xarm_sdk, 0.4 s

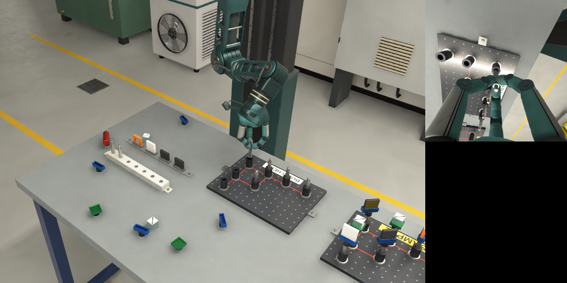R 212 179 955, 0 0 -100, -97 25 0, 5, tips 0 -10 151, 9 5 152, -11 6 152. Base. Camera 1156 784 1768, -63 -51 -59, -64 77 2
arm.set_servo_cartesian([212.2, 179.0, 954.8, 179.9, -0.2, -104.2])
arm.set_gripper_position(30)
arm.move_thumb(0.0, -10.2, 151.2)
arm.move_index(8.6, 4.9, 151.8)
arm.move_middle(-11.0, 6.4, 151.6)
base.move(0.0, 0.0, 0.0)

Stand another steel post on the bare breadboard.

arm.set_servo_cartesian([212.5, 178.7, 945.2, 179.3, -0.5, -104.2])
arm.set_gripper_position(108)
arm.move_thumb(-1.0, 10.8, 138.2)
arm.move_index(-19.0, -10.8, 129.4)
arm.move_middle(17.0, -11.6, 129.6)
